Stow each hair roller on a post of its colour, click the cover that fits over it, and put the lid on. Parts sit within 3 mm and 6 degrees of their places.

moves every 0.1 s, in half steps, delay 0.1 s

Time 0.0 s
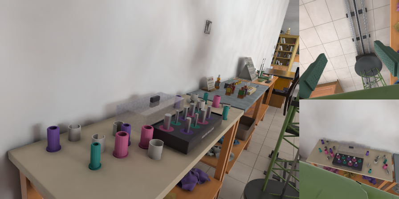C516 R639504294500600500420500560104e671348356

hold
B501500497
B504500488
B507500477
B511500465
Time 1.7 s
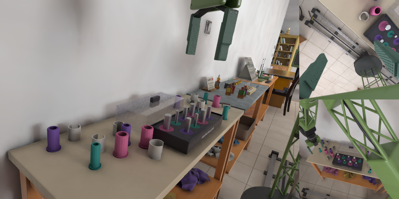C516 R528505367500600500472500596104e591348398

B511508454
B508507465
B505505476
B503502487
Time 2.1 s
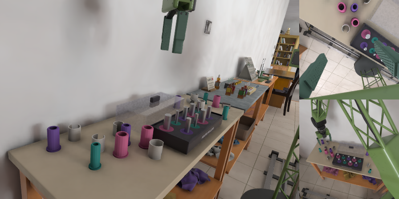C516 R517504386500600500483500599104e582348409

hold
hold
hold
hold
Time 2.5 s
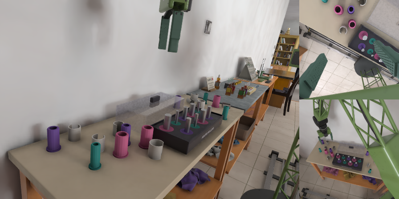C516 R516504387500600500484500599104e581348410

hold
hold
hold
R500506500
R500514500e500514500
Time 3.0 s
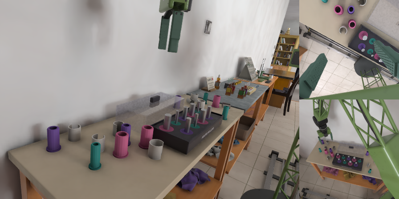C516 R516504387500600500484500599104e581349410

R500526500e502526501
R500534500e502536501
R500542500e500542500
R500550500e496548499
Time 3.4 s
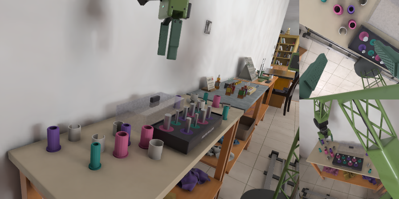C516 R516511387500600500484500599104e581356410

R500552500e495548497
R500544500e498544499
R500540500e500540500
R500540500e500540500
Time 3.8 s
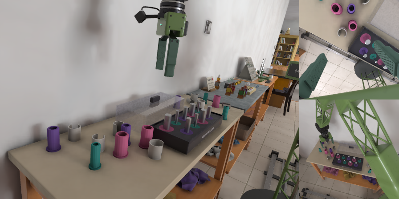C516 R516522387500600500484500599104e580366410

R500540500e500540500
R500540500e500540500
R500538500e502538499
R500540500e500540500
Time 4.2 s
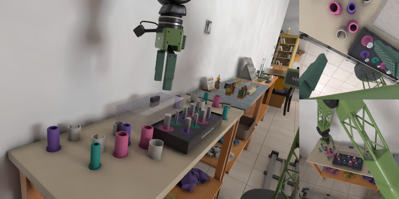C516 R516531387500600500484500599104e580375410

R500538500e500538500
R500536500e500538500
R500538500e500538500
R500538500e500538500
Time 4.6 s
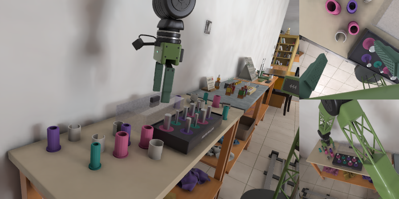C516 R516539387500600500484500599104e580383410

R500538500e500538500
R500536500e502538499
R500538500e500540500
R500540500e500540500
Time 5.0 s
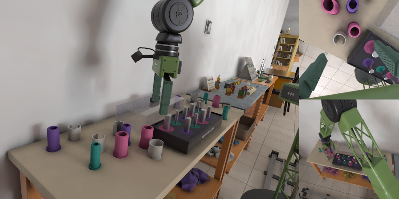C516 R516548387500600500484500599104e580392410

R500542500e500540500
R500540500e500540500
R500536500e502536501
R500526500e507532502
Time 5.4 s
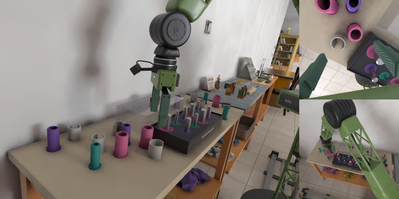C516 R516556387500600500484500599104e580401410

R500516500e507520502
hold
hold
hold
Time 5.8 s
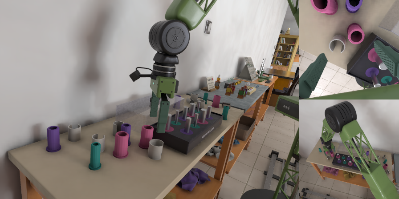C516 R516559387500600500484500599104e581403410

hold
hold
R495502506500504500460
R488504510500512500460
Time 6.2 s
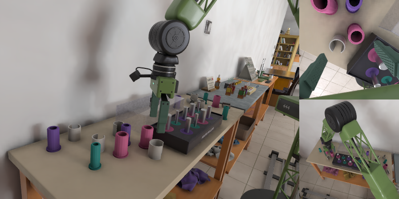C516 R516559387500600500484500599104e581403410

R484508511500526500460
R484512511500540500460
R484512511500548500471
R486512510500548500500
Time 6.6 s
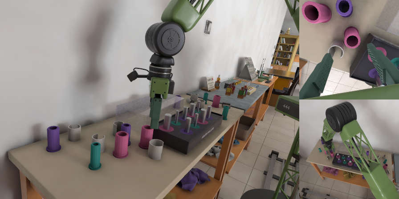C516 R513561390500600500507500600060e578406412

R490512507500540500500
R492512507500532500500
R493512506500520500500
R493512504
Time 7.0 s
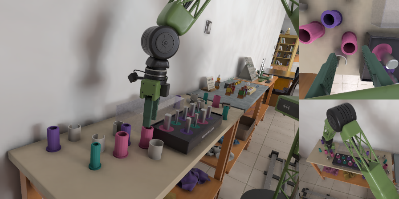C516 R510564391500600500535500594052e576408413

R494508502500502500500
R498504501
hold
hold
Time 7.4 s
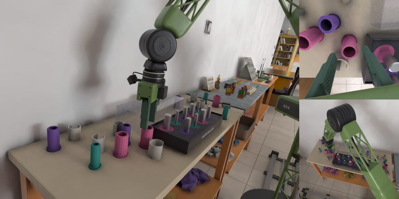C516 R510565392500600500537500593052e575409413

R500512500
R501524502
R501536502
R500538500
